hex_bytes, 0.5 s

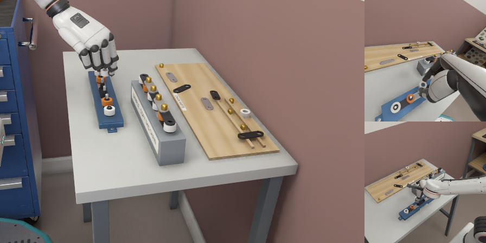R -189 452 1038, 19 94 26, 83 -1 -56, 12, tips 21 43 177, 22 87 178, 9 64 89, -14 60 80, -31 59 72. Base. Camera 1392, 4 51 86, 100 -8 0

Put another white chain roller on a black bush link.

7A67C37EE800800800FFF800800800800800800800800800800800800800800800800800800
